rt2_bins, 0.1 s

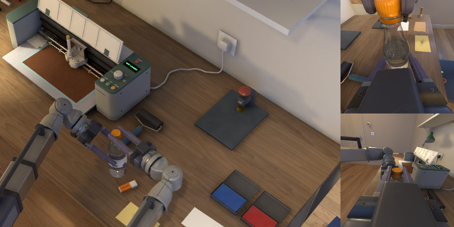R 664 200 214, 3 100 0, 100 -3 0, 31. L 665 199 99, 22 -85 -48, -97 -25 0, 59. Camera -88 -584 1643, 50 39 -77, 65 -76 5

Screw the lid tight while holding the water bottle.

0 128 128 128 128 128 107 189 128 128 128 128 128 128 96
